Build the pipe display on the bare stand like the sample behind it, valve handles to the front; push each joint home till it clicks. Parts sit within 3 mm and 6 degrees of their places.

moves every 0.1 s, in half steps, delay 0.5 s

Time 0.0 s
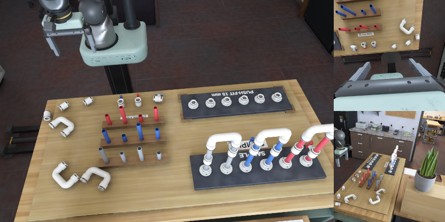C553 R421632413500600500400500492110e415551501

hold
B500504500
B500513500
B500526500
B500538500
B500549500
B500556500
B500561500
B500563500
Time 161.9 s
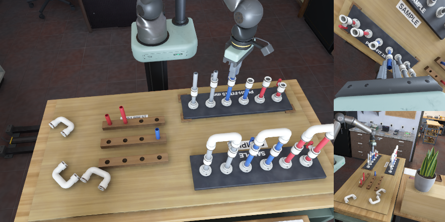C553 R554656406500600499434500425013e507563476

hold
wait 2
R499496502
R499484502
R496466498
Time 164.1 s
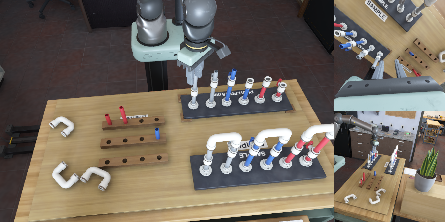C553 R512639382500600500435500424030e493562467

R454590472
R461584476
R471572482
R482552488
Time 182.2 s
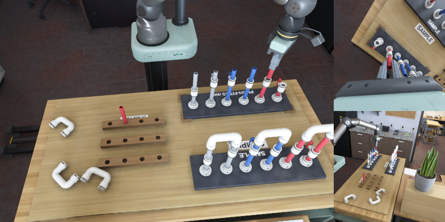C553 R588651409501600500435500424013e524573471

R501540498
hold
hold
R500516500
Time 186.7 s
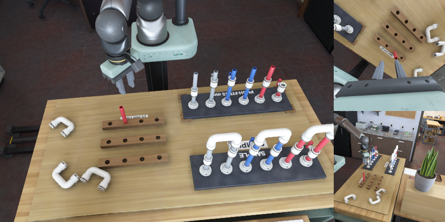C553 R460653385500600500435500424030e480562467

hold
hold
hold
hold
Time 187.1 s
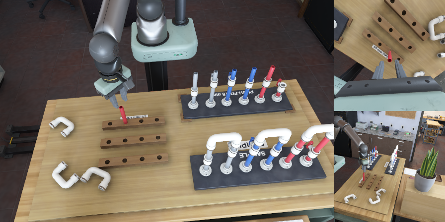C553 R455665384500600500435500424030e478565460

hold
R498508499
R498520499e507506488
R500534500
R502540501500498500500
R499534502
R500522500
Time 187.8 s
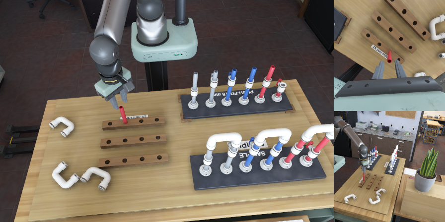C553 R455666384500600500435500424030e479565460

R500510500
hold
hold
R500500500500500500470
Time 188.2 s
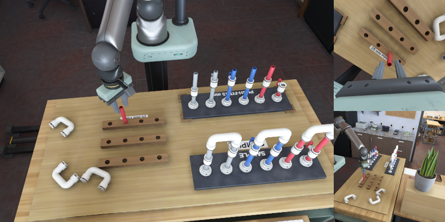C553 R455673384500600500435500424030e479567457

hold
hold
hold
hold
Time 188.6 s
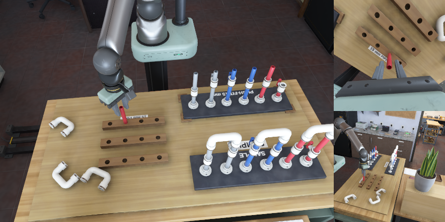C553 R455675384500600500435500424030e479567456

hold
R500488500
R500472500
R503448499500502500500
R507426499
R516410504500508500500
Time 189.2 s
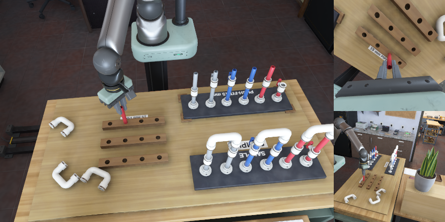C553 R455675384500600500435500424013e479567456

R528402506500514500500
R541402509502518501500
R550402509503522499500
R554404509501526498500
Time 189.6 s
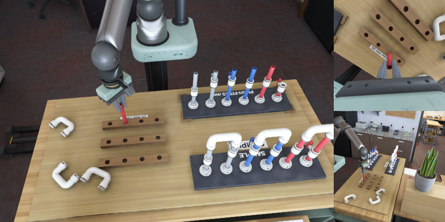C553 R455667384500600500435500424013e479564461

R556408510500526500500
R560412512500526500500
R564418512500526500500
R572434514500526500500
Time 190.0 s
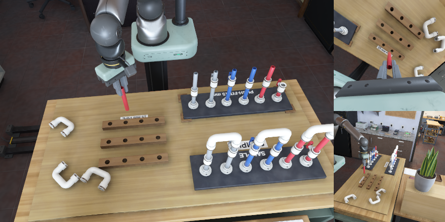C553 R462645385500600500427500432013e481560471

R584454517501526498500
R595478518501526498500
R604492518500526500500
R609500521500526500500
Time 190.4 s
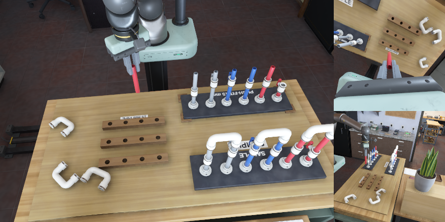C553 R475625387500600500414500448013e484557478

R609500521500526500500
R609500521501526498500
R609500521501526498500e537508500
R608500520500526500500
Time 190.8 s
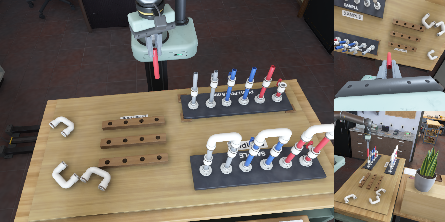C553 R494617391500600500406500466013e487556481

R610502519500526500500
R608500520500526500500
R609500521501526498500
R609500521499526497500
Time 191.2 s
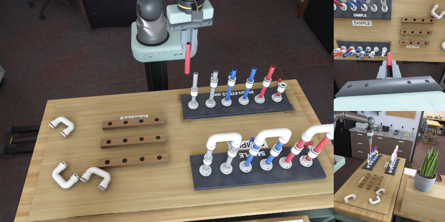C553 R518616395500600500401500486013e494557482

R609502521498526499500
R609500521500526500500
R609500521500526500500
R608504520500526500500
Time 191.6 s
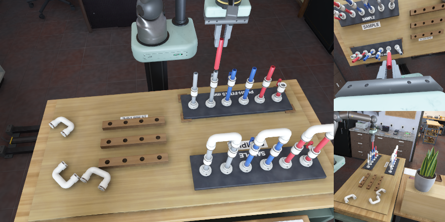C553 R542616399499600500400499505013e503560479

R605510521501526498500
R595526518501526498500
R584544514500526500500
R573566513498526499500
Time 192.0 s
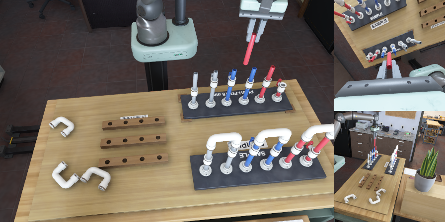C553 R567616404500600500403500525013e515566476

R562584511498526499500
R550588509500524500500
R544586508501520498500
R531572506499514497500
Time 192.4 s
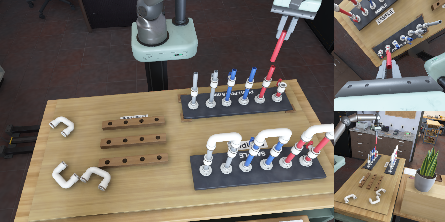C553 R589620408500600500410500544013e528576472

R520554504498508499500
R510536503500504500500
R503520499
R498506499
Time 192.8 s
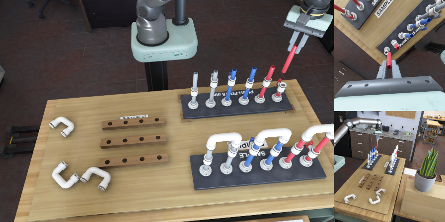C553 R602638410499600500420499560013e537582471

hold
R500500500
hold
hold
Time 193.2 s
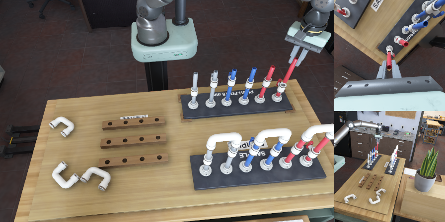C553 R606649410500600500424500565013e539585471

R500504500
R499510502
R501518503499500502500
R502522501e511506506
R500528500
R500532500
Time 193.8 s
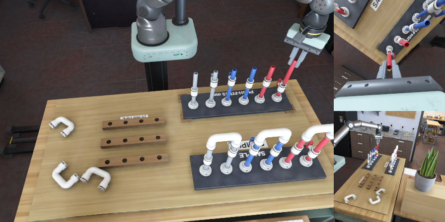C553 R606650410500600500424500565013e539585471

R500532500
R500538500
R501540498502500501500
hold
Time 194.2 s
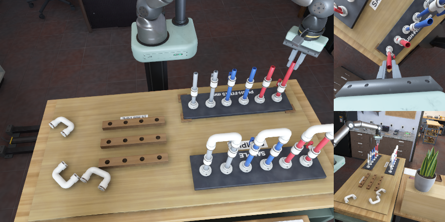C553 R606654411499600500424500565013e540585472

hold
hold
R500516500
R500498500
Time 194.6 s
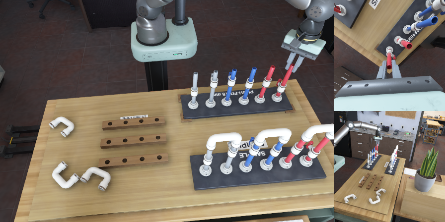C553 R605656411500600499424501565013e540585472

R500494500
hold
hold
R500494500500500500512
hold
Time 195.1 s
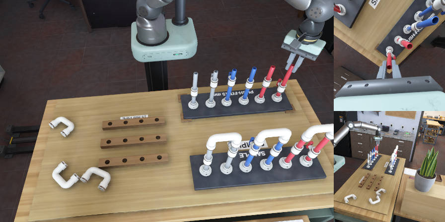C553 R606656411500600500424500565013e540585472

hold
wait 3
R500496500
R499484502
R500470500
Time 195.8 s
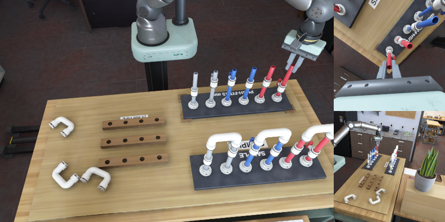C553 R606656411500600500424500565013e540585472

R500458500
R500458500
R500466500
R500478500
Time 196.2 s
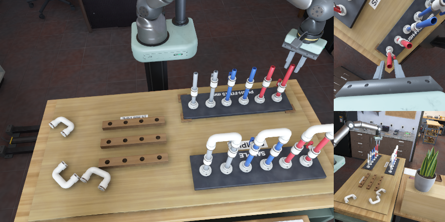C553 R606654411500600500424500565025e540585472

hold
hold
hold
hold
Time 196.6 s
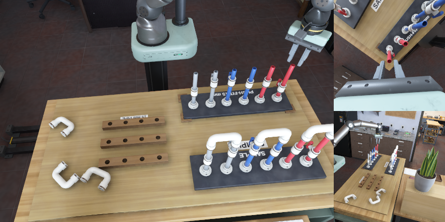C553 R606645411500600500424500565025e539584472

B500499500
B500494500
B500485500
B500474500
B500464500
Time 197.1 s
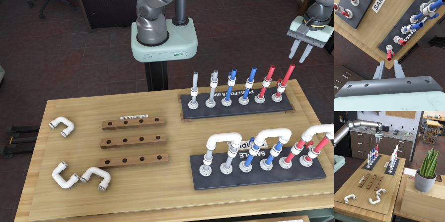C553 R606643411500600500424500565025e539584472

B500455500
B500448500
B500442500
B500437500
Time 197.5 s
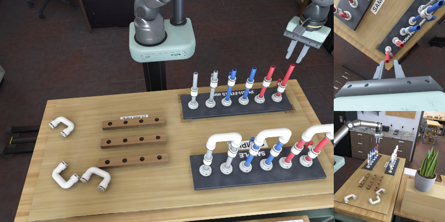C553 R600644410500600500424500565025e533584471

B500434500
B500434500
B500435500
B500437500
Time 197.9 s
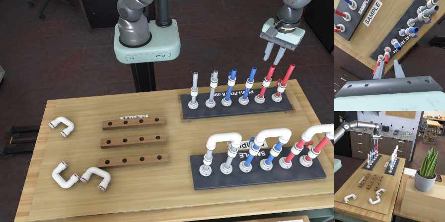C553 R577643408500600500424500565025e511584470

B500441500
B500447500
B500455500
B500464500
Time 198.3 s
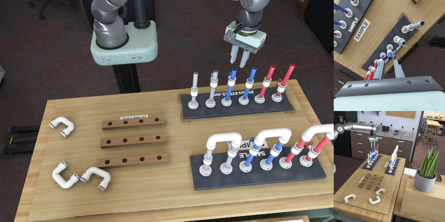C553 R548643406500600500424500565025e482584467

B500473500
B500483500
hold
hold
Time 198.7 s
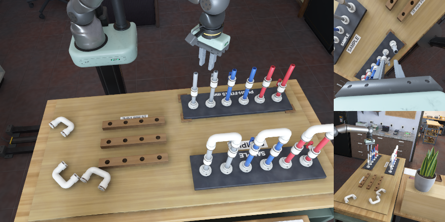C553 R524643404500600500424500565025e458584466

hold
hold
hold
hold
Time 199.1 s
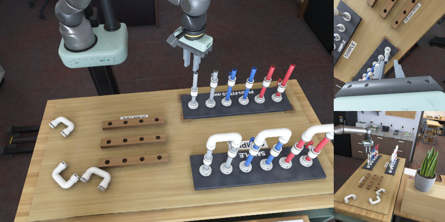C553 R516643404500600500424500565025e450584465

R489500499500504500500
R475504495498508499511
R452510492497516496500
R428520490498526495500
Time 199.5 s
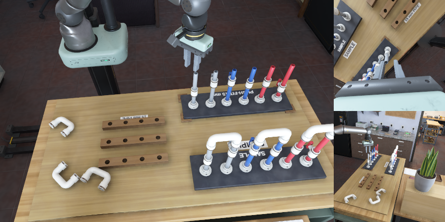C553 R517643404500600500424500565025e450584465

R408526489498532495500
R399532485498534495500
R397534484498536495500
R395534484498536495500
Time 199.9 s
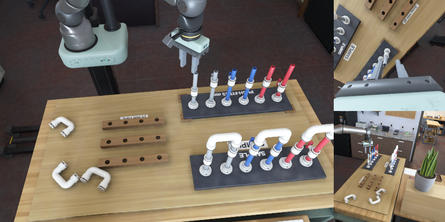C553 R511645403501600499428501570036e446580467

R394536485498536495500
R397534484499536493500
R397534484499536493500
R397534484499536493500
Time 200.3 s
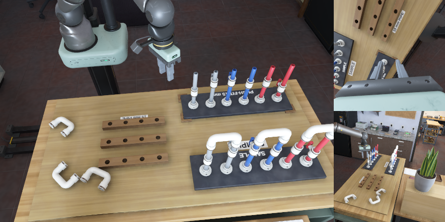C553 R490651400505600497449505586036e434569472

R397536484499536493500
R395536484501536494500
R397534484502536492500
R397534484502534492500
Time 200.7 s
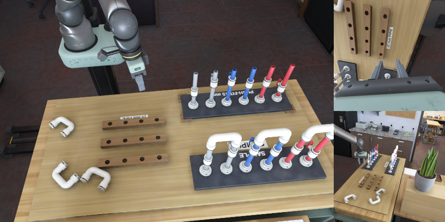C553 R467659397509599494474508596036e424563474

R397534484502534492500
R397534484502536492500
R397534484502536492500
R397536484502534492500e482508470
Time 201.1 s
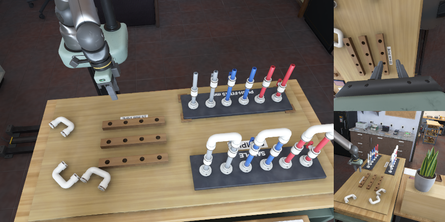C553 R444667394513599491502508600036e416560473

R397536484503534490500e482510463
R400536486503534490500
R418536487502528492500
R441536491501520494500
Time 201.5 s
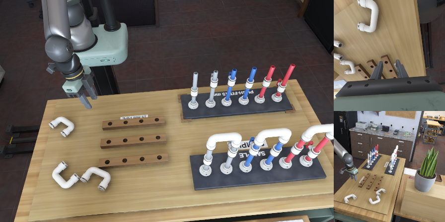C553 R421675391517598489529506595036e410560468

R467528493501512498500
R484518496500506500500
hold
R499502502
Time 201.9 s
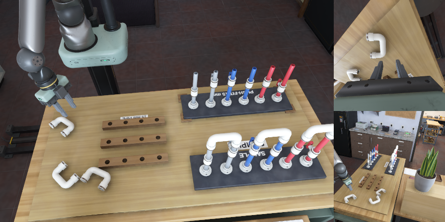C553 R400683388521597486552501585036e405563459

hold
hold
hold
hold
